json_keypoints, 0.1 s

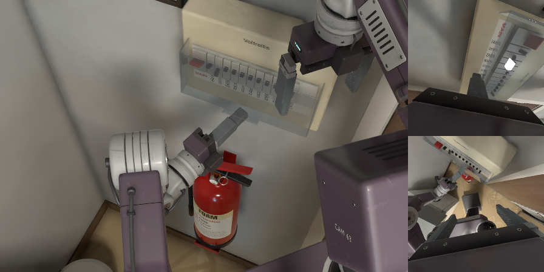R 301 -169 1616, 0 0 -100, 0 -100 0, 110. L 475 -131 1335, 40 -91 13, -5 12 99, 0. Camera -67 157 2241, 49 -18 -85, -36 -93 0
{"right": {"points": [301.7, -168.9, 1735.6, 301.5, -103.8, 1615.7, 301.5, -233.8, 1615.6]}, "left": {"points": [426.6, -22.1, 1319.9, 474.5, -129.6, 1345.0, 475.5, -132.0, 1325.2]}}

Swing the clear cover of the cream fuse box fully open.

{"right": {"points": [301.3, -168.1, 1735.8, 301.3, -103.1, 1615.8, 301.3, -233.1, 1615.8]}, "left": {"points": [406.4, -1.3, 1341.5, 454.1, -108.6, 1368.1, 455.2, -111.2, 1348.0]}}
